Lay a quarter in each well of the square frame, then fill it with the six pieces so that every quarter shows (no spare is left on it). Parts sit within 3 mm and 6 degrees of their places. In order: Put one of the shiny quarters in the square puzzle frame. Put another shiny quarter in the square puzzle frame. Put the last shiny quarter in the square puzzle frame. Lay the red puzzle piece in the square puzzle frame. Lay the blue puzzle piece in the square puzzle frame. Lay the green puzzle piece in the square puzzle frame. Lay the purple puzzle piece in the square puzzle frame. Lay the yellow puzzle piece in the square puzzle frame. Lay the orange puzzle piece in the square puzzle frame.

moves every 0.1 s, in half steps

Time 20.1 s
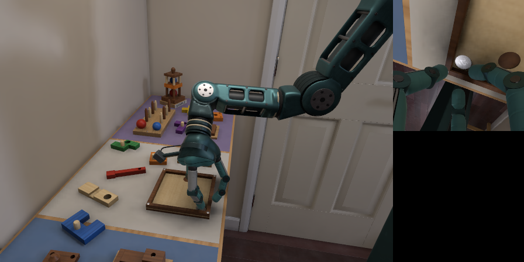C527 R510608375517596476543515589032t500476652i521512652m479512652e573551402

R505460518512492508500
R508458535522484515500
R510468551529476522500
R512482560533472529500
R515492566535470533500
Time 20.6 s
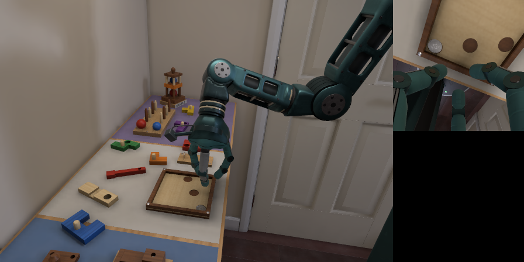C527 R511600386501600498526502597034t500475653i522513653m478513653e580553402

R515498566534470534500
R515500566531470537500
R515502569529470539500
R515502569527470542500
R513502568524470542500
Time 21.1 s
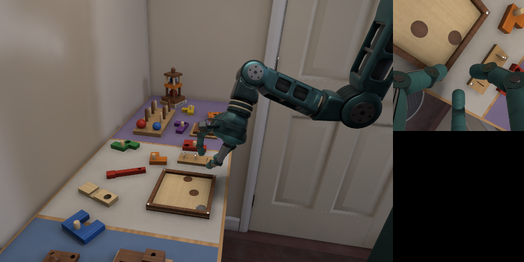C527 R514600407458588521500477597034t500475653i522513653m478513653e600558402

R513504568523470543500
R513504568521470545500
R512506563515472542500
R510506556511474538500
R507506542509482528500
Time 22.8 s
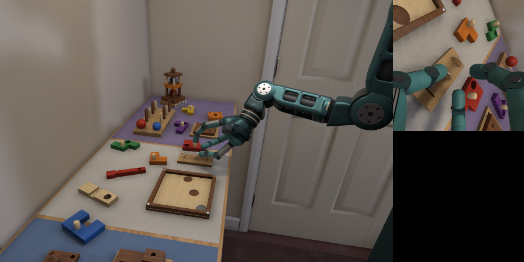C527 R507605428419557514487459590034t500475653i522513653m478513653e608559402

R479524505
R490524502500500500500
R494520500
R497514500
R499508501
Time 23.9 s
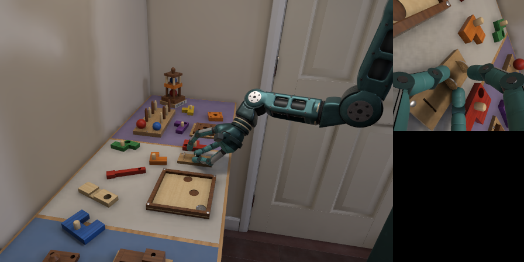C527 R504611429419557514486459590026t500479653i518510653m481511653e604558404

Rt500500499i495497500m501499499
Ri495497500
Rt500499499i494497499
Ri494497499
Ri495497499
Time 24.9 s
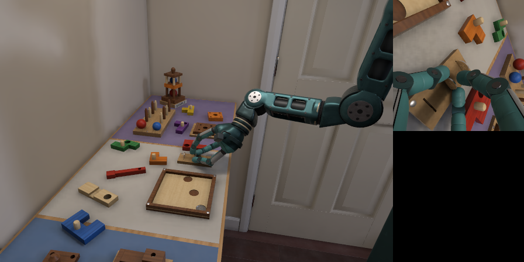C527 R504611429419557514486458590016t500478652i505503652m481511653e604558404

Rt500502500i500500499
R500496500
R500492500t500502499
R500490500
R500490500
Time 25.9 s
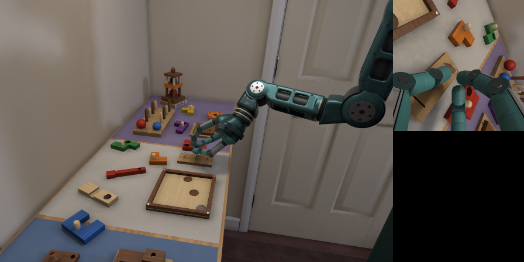C527 R504603429419557514486458590012t500481652i505503652m485509653e605558403

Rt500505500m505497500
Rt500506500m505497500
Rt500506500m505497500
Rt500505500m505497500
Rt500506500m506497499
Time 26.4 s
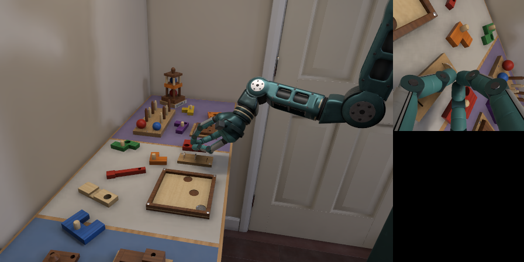C527 R504602429419557514486459590003t500488653i505503653m490506653e605558403

R503498500t500498500i507504500m498501499
R510492498t500491499i512507499m492505498
R517490497t500485499i515509499m487508499
R521494495i512507500
R524498495
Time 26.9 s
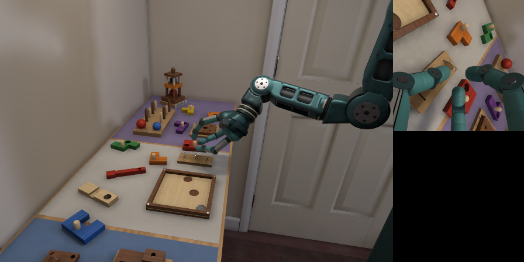C527 R507601428419557514486459590027t500477652i519511652m481511652e608559402

R525498496
R524500495
R524500495
R524500495
R523500496
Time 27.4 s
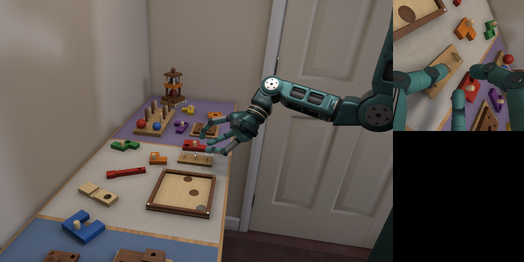C527 R514601427419557514486459590033t500475652i522512652m478512653e613558398

R517500497
hold
hold
R500500500
hold
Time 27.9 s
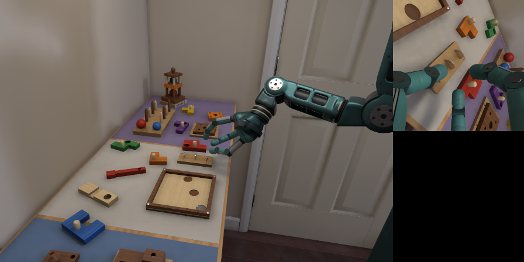C527 R516601427419557514486459590033t500475652i522512652m478512653e615558397

R494502503
R479508505
R463516507
R454524508
R454526511499500501500
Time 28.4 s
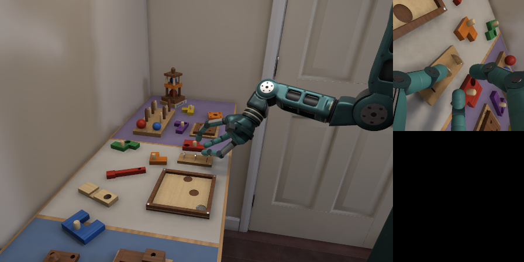C527 R511603428419557514486458590033t500475652i522512652m478512653e609559401

R468524508
R483524503
R493524502
R496520502
R497514500
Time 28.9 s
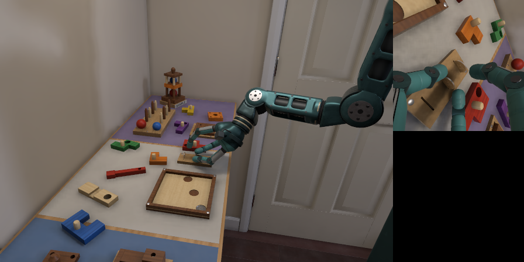C527 R504610429419557514486459590033t500475652i522512652m478512653e604558404

hold
hold
Rt500501500i499499500m502499500
Rt500504500i496498500m505497500
hold
Rt500504500i496498500m505497500
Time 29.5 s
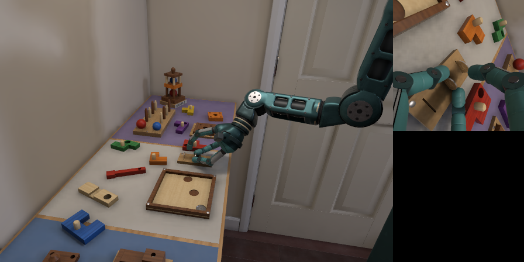C527 R504611429419557514486459590027t500478652i519511652m481511653e604558404

Rt500499500i496498500m500500499
Ri496498500m500500499
Ri496497500
Ri496497500
Ri496497500
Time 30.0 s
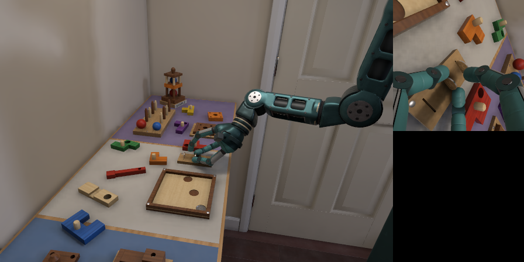C527 R504611429419557514486459590024t500477652i514508653m481511652e604558404

Ri495497500
Ri495497500
Ri495497500
Ri495497500
Rt500501500i498499499m502499500
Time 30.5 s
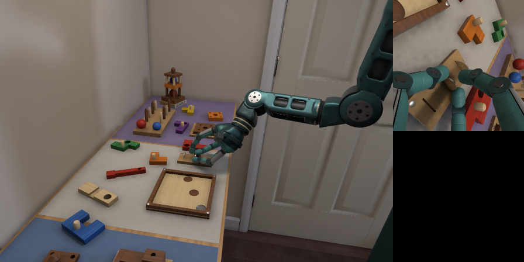C527 R504611429419557514486459590018t500477652i507504653m481511652e604558404

Rm502499499
R500498500t500502499i499500498m503498499
R500494500
R500490500
R500490500t500502500
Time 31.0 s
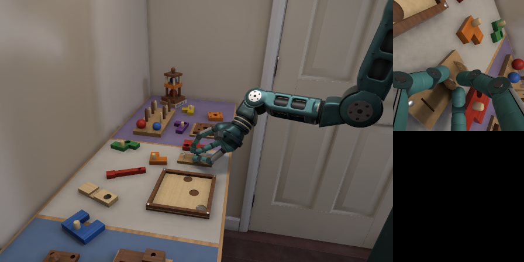C527 R504610429419557514486459590016t500478652i505503651m482510652e604558404

R500484500
R500476500
R500470500
R500468500
R500478500
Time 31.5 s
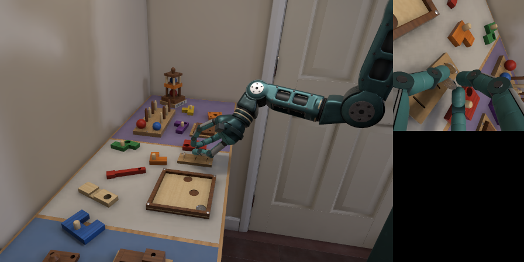C527 R504603429419557514486459590016t500478653i505503651m482510652e605558403

hold
R500498500
hold
hold
R498500490498500493500
R496498477498500484500
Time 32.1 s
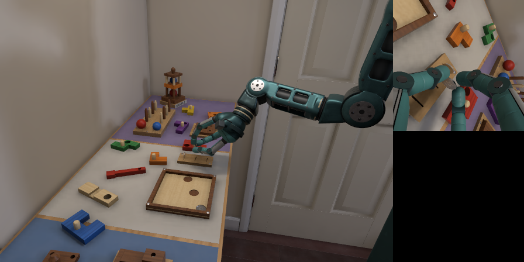C527 R504602428420559513485460590016t500478653i505503651m482510652e605558403

R492496459495500473500
R491496442493500463500
R486496427492500454500
R485496417490500447500
R483498413488500442500
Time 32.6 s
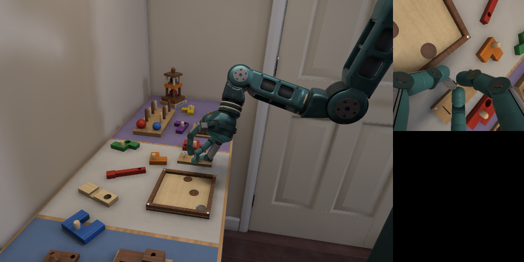C527 R502602411447584509473472592016t500478653i505503651m482510652e591557405

R483500413488502442500
R485502420489502448500
R488506431490500455500
R494512451492500468500
R496514469495500479500
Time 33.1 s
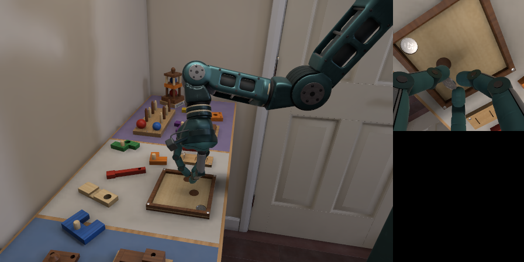C527 R500604391489599503466494594016t500478653i505503651m482510652e567547403

R498510484
R500504494
hold
hold
R499512501
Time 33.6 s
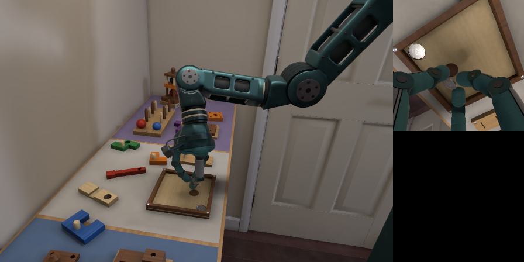C527 R500606389493600502466496594016t500478653i505503651m482510652e564546402

R500524503
R501526501
R501522501
R500518500
R500512500
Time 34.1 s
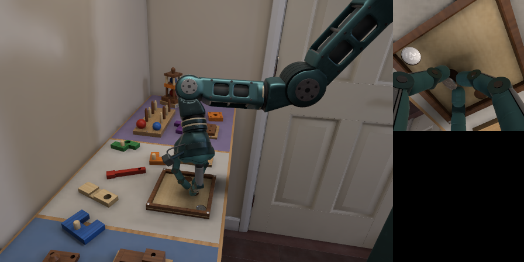C527 R500612389493600502466496594016t500478653i505503651m482510652e564546402

R500508500
R500506500
R500504500
Rm501499499
R500500500499500499500t500501500m500499500
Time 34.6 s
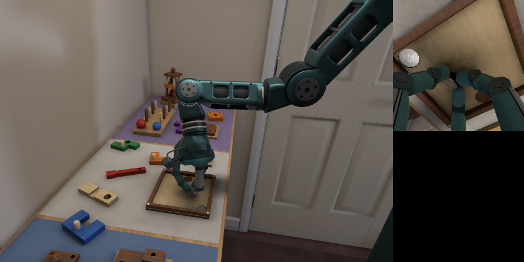C527 R500613389493600502466496594016t500478653i505503651m482510652e564545402

Rt500499500m499500500
Rt500498500i501501500m499501500
Rt500497500i502501500m498501500
Rt500497500i503502500m498501500
Rt500495500i507504501m496502500
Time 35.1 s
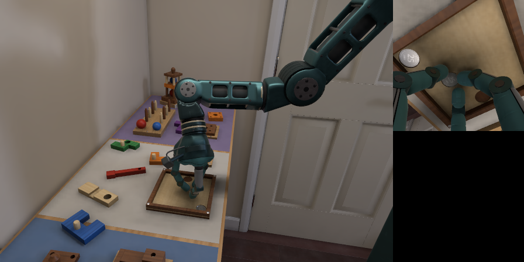C527 R500613389493600501466497594020t500475653i507504651m480511652e563545403

Ri512507501m498501500
Ri513507501
hold
Ri505503501
hold
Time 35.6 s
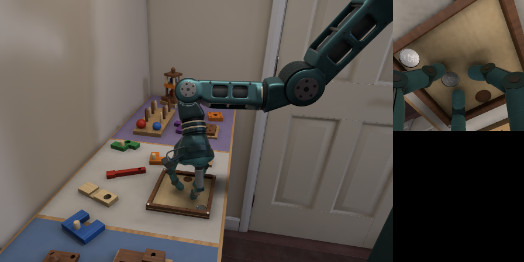C527 R500613389493600501466497594035t500472653i520512652m478513652e563545402

hold
R500484500
R502466504500500503500t500503500i501501500
R503454517502500513500t500502499i499499499m502499499
R508450535505500524500t500502500i501501500m499500500
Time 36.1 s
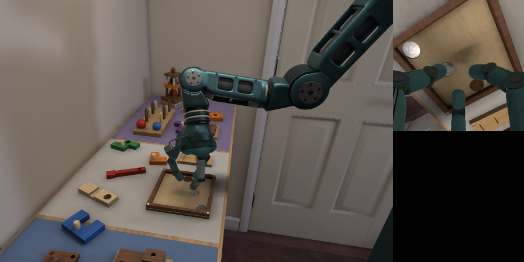C527 R500605391487599502466494594033t500474652i521512652m479512652e567547403

R516460556507500534500t500501500
R520476569508500544500
R521490574510500548500
R521496577511500549500
R518500577511500549500
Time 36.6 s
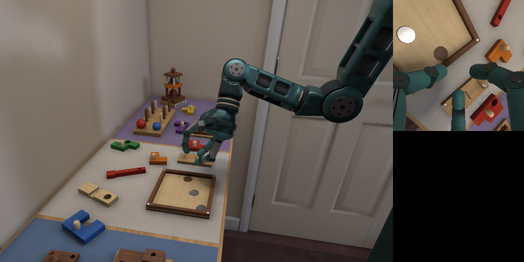C527 R504600411447584509473473593034t500475652i522513652m478513652e590556405

R518504574511500549500
R518504569510500545500
R515504560508500541500
R510506545507500531500
R505506530505500518500
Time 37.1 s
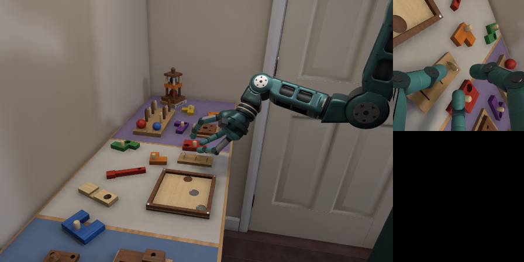C527 R507600427422561513485460590034t500475652i522513652m478513652e607559402

R502504516503500508500
hold
hold
hold
R484506502
R468514505
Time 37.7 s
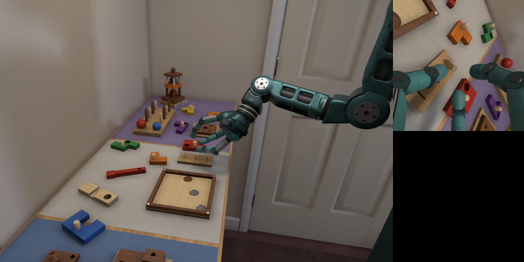C527 R506601429419557514486459590034t500475652i522513652m478513652e606558403

R456520506
R452524507499500501500
R463526507
R480524503
R492522500
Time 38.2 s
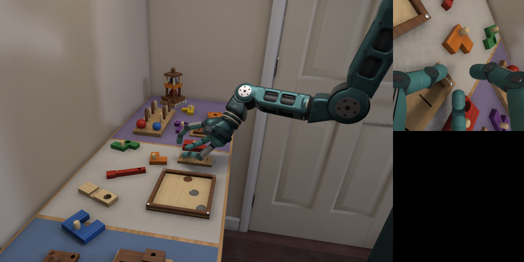C527 R496608430419557514486459590034t500475652i522513652m478513652e598558407

R494522500
R497516500
R499508501
hold
hold
Rt500502500i498499500m502499500
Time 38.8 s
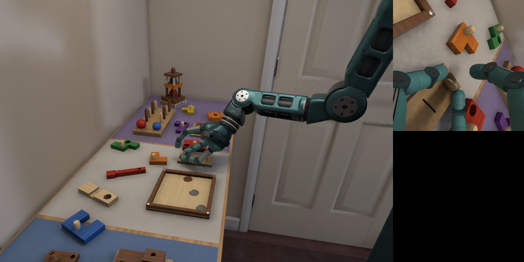C527 R495611430419557514486459590034t500475652i522513652m478513652e596557408

Rt500504500i496498500m504498500
hold
Rt500504500i496498500m504498500
Rt500499500i496498500m499500500
Ri496498500
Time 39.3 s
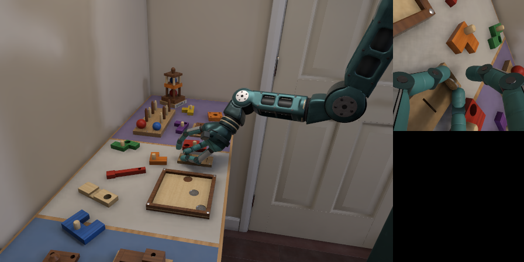C527 R495611430419557514486459590026t500478652i517510652m480511653e596557408

Ri496498500
Ri496498500
Ri496498500
Ri496497500
Ri496497500
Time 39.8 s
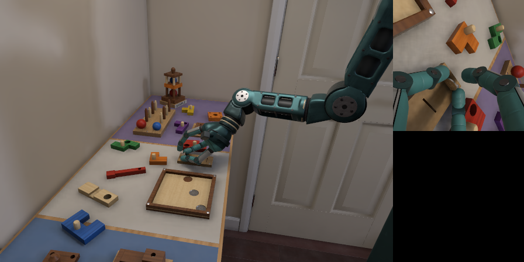C527 R495611430419557514486459590022t500478652i511506653m480512652e596557408

Ri496497500
Ri495497500
Ri495497500
Ri499499499m501499500
Rt500501500i499499499m502499500
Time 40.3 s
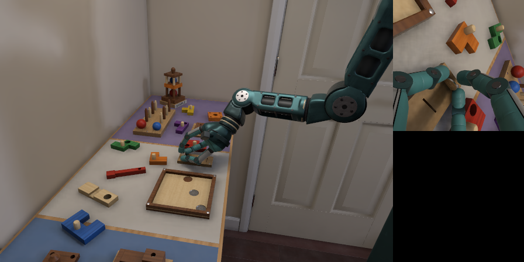C527 R495611430419557514486459590018t500478652i506503653m480512652e596557408

Rt500502500
R500496500m502499499
R500492500m502499499
R500490500i499499499
R500490500
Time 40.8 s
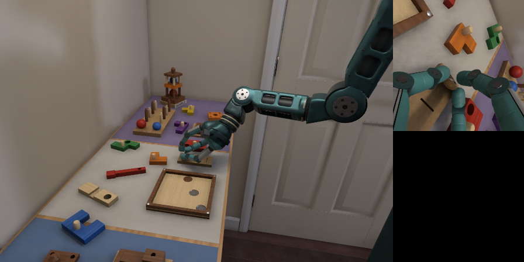C527 R495610430419557514486459590016t500478652i505503652m481511652e596557408

R500482500
R500474500
R501470499
R500470500
R500482500
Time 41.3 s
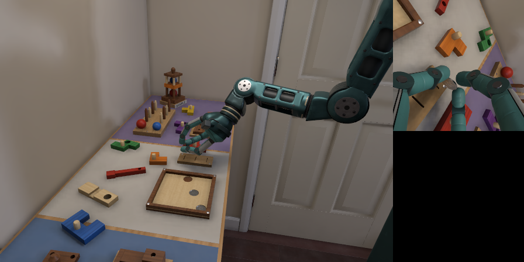C527 R495603430419557514486459590016t500478652i505503651m481511652e597557407

Rt500502499
hold
hold
R501498493498510496500
R501498484498520490500t500501500
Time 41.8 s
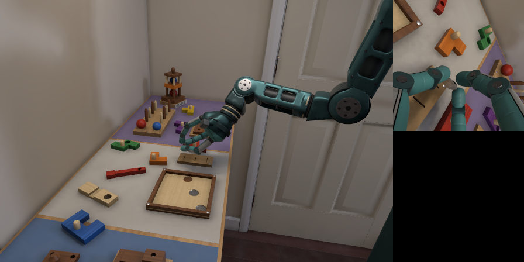C527 R495602429421559517490460591016t500479652i505503651m481511652e598558407

R499498475497530483500
R500498465494540480500
R502498458488550478500
R501498452484558474500
R500498450479562472500
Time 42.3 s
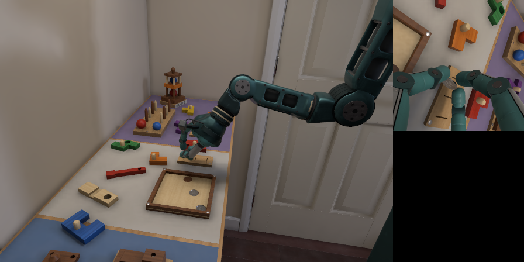C527 R496602421445574538519466592016t500479652i505503651m481511652e596558403

R500498450477562475500
R501500452472562480500
R501500455471562481500
R502502460473554485500
R503504467476544491500
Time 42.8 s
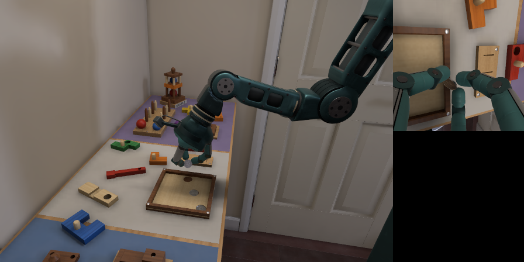C527 R498603407486592537564480574016t500479652i505503651m481511652e583554400

R504506476483534495500
R501508484489522498500
R501506493
R501502499497502500500
R500500500500502500500
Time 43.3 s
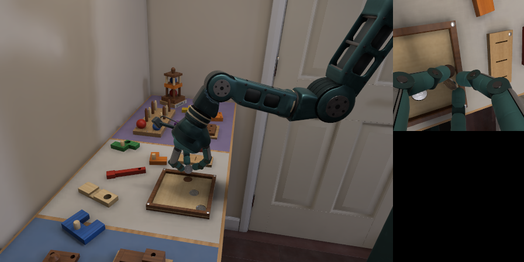C527 R498604404493595532574484565016t500479652i505503651m481511652e581554400

hold
hold
R503512500
R503522500
R501524501500498500500
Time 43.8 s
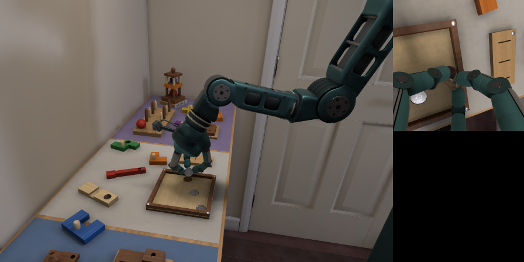C527 R498607404493594532574483565016t500479652i505503651m481511652e581554400

R501520501
R500518500
R500512500
R500508500
R500506500
